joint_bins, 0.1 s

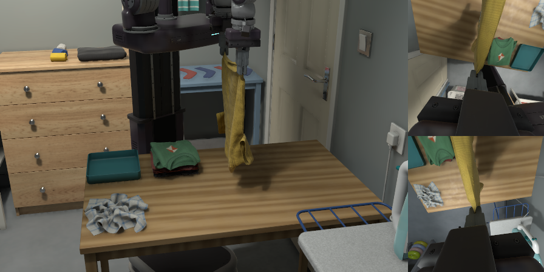R joints -10 39 0 101 0 41 -140, 482 -114 430, -1 0 -100, 49 87 -1, 3. L joints -41 -4 39 118 0 26 11, 261 17 431, 0 0 -100, -49 -87 0, 3. Torso joints 991. Base. Camera 1474 -1100 792, -71 59 -38, 65 76 -1

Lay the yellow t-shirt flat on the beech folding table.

128 129 128 127 128 128 128 0 128 129 128 128 128 127 128 15 127 128 128 128
